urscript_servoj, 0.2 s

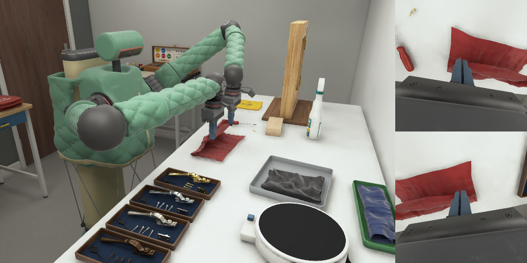R joints 109 40 -92 124 -73 91 -96, 580 -70 89, 0 -1 -100, 0 -100 1, 2. L joints 136 40 -123 126 118 -71 70, 583 127 88, -1 0 -100, -1 -100 0, 2. Torso joints 457. Base. Camera 1004 -1059 558, -41 83 -39, 90 45 0
servoj([1.9054, 0.6971, -1.6070, 2.1712, -1.2671, 1.5809, -1.6689]) # right
rq_move(250) # right
servoj([2.3729, 0.7021, -2.1530, 2.1983, 2.0613, -1.2456, 1.2303]) # left
rq_move(249) # left
set_torso([0.457])
set_base([0.000, 0.000, 0.0000])

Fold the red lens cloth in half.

servoj([1.8939, 0.6931, -1.6292, 2.1575, -1.2937, 1.5640, -1.6840]) # right
servoj([2.3528, 0.6936, -2.1689, 2.1851, 2.0370, -1.2269, 1.2239]) # left
rq_move(242) # left
